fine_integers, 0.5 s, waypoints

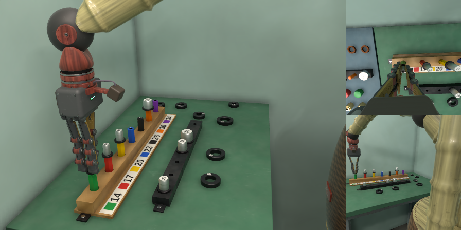R 752 269 907, 1 1 -100, 0 -100 -1, 11. Camera 419 789 1268, 24 -88 -40, -97 -25 -3
75184,26916,90744,-31360,15,-109,1127

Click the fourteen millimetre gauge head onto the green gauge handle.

75057,26931,89443,-31391,40,-70,49
